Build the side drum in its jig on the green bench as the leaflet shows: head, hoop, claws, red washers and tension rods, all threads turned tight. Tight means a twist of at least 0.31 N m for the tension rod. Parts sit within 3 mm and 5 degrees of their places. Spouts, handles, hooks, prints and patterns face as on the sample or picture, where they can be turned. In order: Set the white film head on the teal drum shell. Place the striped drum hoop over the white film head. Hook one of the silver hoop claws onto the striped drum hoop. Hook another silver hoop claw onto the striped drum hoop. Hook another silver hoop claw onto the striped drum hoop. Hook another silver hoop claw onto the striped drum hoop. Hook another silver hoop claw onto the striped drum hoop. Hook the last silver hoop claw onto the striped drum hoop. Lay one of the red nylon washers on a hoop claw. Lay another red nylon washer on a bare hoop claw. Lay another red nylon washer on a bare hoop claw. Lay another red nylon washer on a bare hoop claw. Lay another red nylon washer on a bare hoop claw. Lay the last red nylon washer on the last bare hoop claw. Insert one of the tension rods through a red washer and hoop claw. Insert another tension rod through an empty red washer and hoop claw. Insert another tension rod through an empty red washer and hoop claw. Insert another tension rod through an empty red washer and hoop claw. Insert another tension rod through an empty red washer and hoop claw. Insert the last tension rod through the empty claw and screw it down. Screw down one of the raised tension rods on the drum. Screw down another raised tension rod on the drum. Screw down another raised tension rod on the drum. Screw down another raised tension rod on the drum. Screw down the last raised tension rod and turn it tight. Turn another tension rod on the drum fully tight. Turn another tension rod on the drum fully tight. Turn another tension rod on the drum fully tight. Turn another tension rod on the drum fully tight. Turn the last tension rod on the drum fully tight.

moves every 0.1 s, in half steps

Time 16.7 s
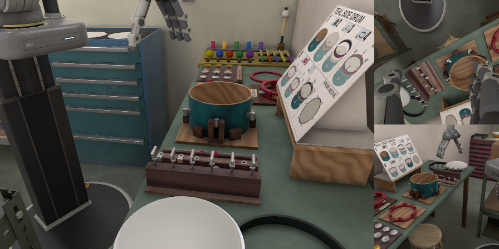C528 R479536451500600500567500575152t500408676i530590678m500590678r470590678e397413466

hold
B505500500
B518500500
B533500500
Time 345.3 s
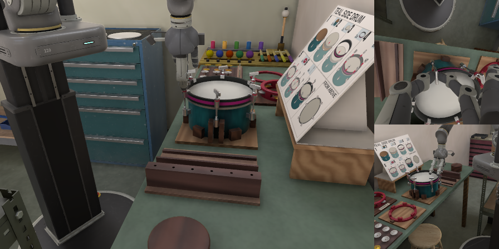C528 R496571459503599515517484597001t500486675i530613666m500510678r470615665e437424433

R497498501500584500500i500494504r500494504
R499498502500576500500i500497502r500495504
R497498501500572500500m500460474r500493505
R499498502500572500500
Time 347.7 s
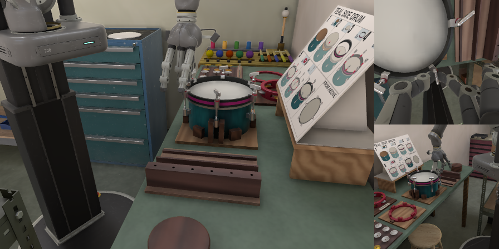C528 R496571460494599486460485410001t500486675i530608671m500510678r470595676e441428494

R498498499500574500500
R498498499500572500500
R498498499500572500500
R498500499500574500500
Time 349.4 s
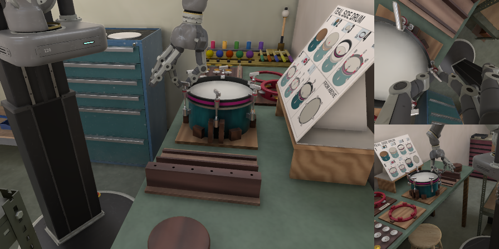C528 R496571460485599496406485470008t500484676i530608671m500516680r470594676e446435501

R501500498500488500500t500499500m500501500
R499498497498472499500t500498500m500502500
R500498496498454499500t500497500m500503500
R499494497500444500500t500496500m500503500
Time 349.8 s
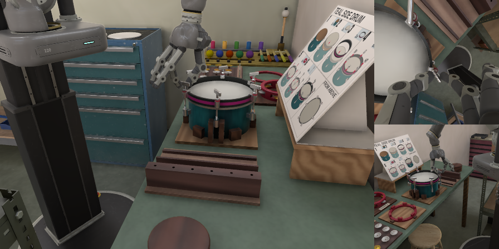C528 R496571460487599492415485450013t500482676i530608671m500518680r470594676e444433500

R498490499500440500500t500494500i500507495m500505499r500513494
R501480503500436500500t500496500i500508494m500503498r500520489
R507468504498434499500t500498500i500508494m500501498r500517490
R518468509500428500500i500508493m500499499r500516489
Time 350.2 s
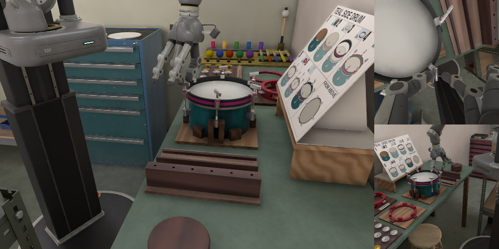C528 R497566460492599487449485415021t500477676i530615666m500521678r470611667e439427496

R530474512500422500500i500509492r500512491
R541484516500414500500i500508493r500509493
R547492518500406500500r500505496
R548498517500404500500
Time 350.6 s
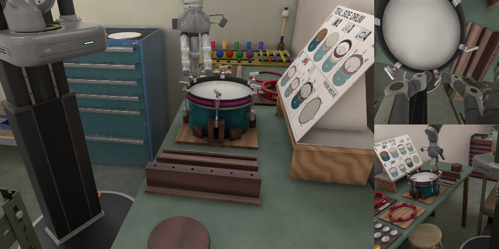C528 R504562463501599485504485401020t500477676i530623658m500521678r470622659e437423489

R548500517500406500500r500501499
R548500517500406500500
R548500517501406498500
R546500516501406498500
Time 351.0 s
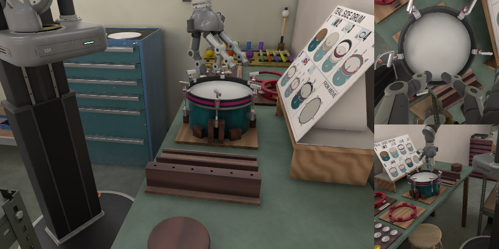C528 R517563467512599490576484437020t500477676i530624657m500520678r470624657e440423481

R547500514500404500500
R547500514502406501500
R548500515503408499500
R548500515503408499500
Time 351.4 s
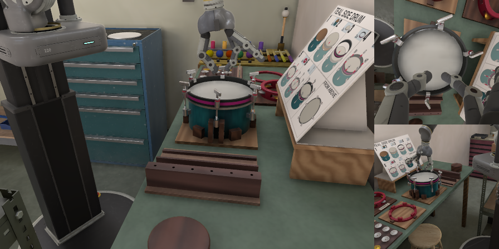C528 R526562471515599499599485496020t500477676i530624657m500520678r470624657e446425469

R546502516502408501500
R548502515500408500500e537530451
R548502515500408500500e540536455
R548500517502406501500e544544455
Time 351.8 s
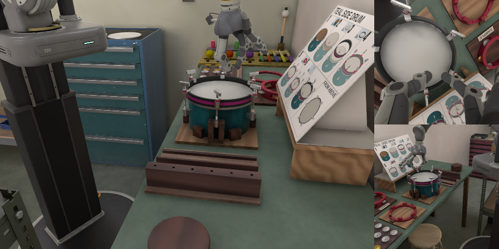C528 R538563475511599510571485569020t500477676i530624657m500520678r470624657e455432458

R550500516503406499500e546550460
R552502517503406499500
R549504518500406500500
R546508516500414500500
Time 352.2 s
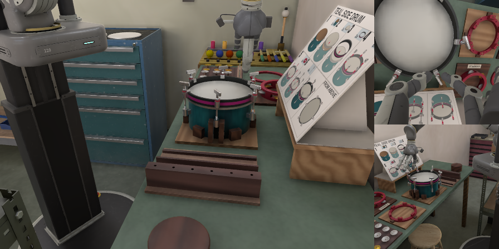C528 R549563479501599515507485599020t500477676i530624657m500520678r470624657e465445450

R538516514501426498500
R527524509501446498500
R517528506500470500500
R507526504500486500500
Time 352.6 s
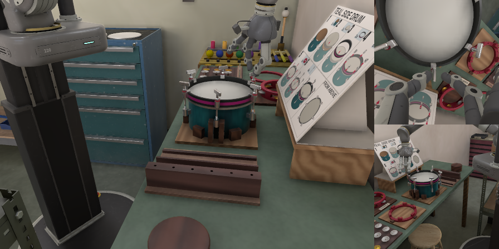C528 R556567481495599515467484593020t500477676i530624657m500520678r470624657e473456450

R502518501
R500508500
hold
hold
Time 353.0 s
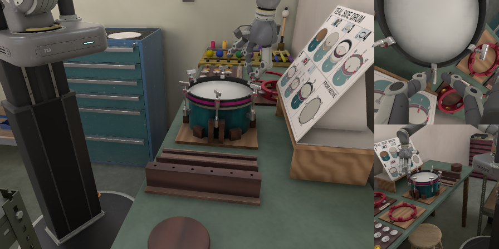C528 R556570481494599515463484592020t500477676i530624657m500520678r470624657e474458450

hold
R498500499
R499500497t500505500m500495500
R502502496
R502502496t500505500m500495500
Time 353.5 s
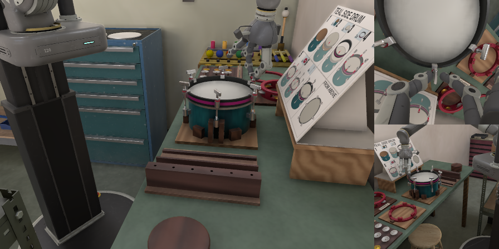C528 R556571481494599515463484592012t500481676i530624657m500517678r470624657e474458450

Rt500505500m500495500
Rt500505500m500495500
Rt500505500m500495500
R500500500500508500500t500499500m500495500
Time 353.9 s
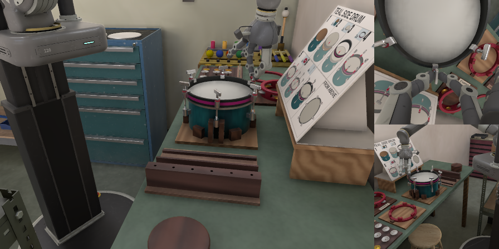C528 R556571480494599515464484592005t500484676i530624657m500512679r470624657e474458450

R500500500500522500500t500505498i500500501m500492497
R498500499500538500500t500516492i500494505m500476487r500494505
R498500499500556500500t500526486i500493506m500463477r500493506
R498500499500572500500t500528485i500490508m500460474r500492506
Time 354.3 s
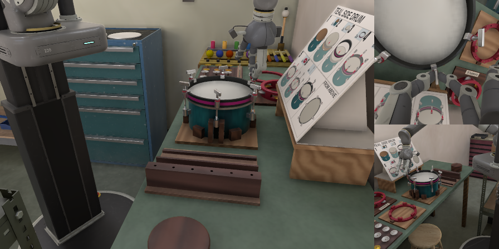C528 R556571481499599516498484599001t500486675i530616665m500510678r470619662e473455451

R497498501500584500500i500494505r500492506
R497498501500588500500i500496503r500492506
R499498502500580500500i500498501r500492505
R500498500498574499500i500498501m500460474r500492505
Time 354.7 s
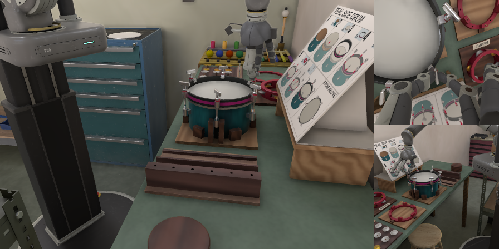C528 R556571481508599513551485584001t500486675i530610669m500510678r470611668e469449456

R500498500498572499500i500498501r500492505
R497498501501572498500i500495503r500492505
R497498501501572498500i500494503r500492505
R499498502500572500500i500495503r500493503
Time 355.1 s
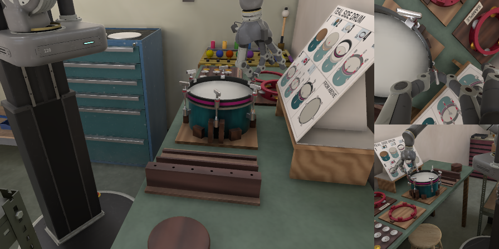C528 R556571481515599506591484538001t500486675i530604672m500510678r470600674e467445465

R499498502500572500500i500495502e493496559
R499498502500572500500i500495502r500497501
R499498502500572500500i500496502r500498501
R499498502500572500500i500495502
